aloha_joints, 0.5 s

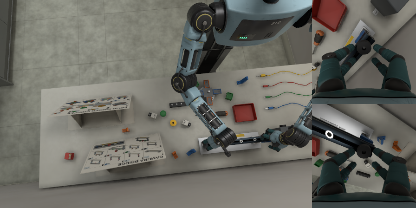R joints 38 16 -40 74 34 -96 94, 524 -150 209, 0 0 -100, 45 -89 0, 40, tips 18 -28 131, 19 29 131, -19 27 131, -19 -28 131. L joints 61 25 -77 65 66 -79 -102, 546 153 208, -1 0 -100, 79 62 -1, 41, tips 19 28 131, 19 -28 131, -19 -28 131, -19 28 131. Torso joints 931. Base. Camera 565 -458 1315, -23 3 -97, 9 100 1
[1.059, 0.428, -1.338, 1.139, 1.152, -1.387, -1.782, 0.36, 0.019, 0.028, 0.131, 0.019, -0.028, 0.131, -0.019, -0.028, 0.131, -0.019, 0.028, 0.131, 0.657, 0.280, -0.694, 1.297, 0.591, -1.677, 1.649, 0.36, 0.018, -0.028, 0.131, 0.019, 0.029, 0.131, -0.019, 0.027, 0.131, -0.019, -0.028, 0.131, 0.931, 0.000, 0.000, 0.000]

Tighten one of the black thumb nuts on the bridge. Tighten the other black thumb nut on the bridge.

[0.989, 0.454, -1.204, 1.141, 1.064, -1.423, -0.543, 0.36, 0.019, 0.028, 0.132, 0.019, -0.029, 0.131, -0.019, -0.028, 0.132, -0.019, 0.028, 0.131, 0.823, 0.347, -0.905, 1.167, 0.798, -1.567, 0.340, 0.36, 0.018, -0.028, 0.131, 0.019, 0.028, 0.131, -0.019, 0.027, 0.130, -0.019, -0.027, 0.130, 0.931, 0.000, 0.000, 0.000]
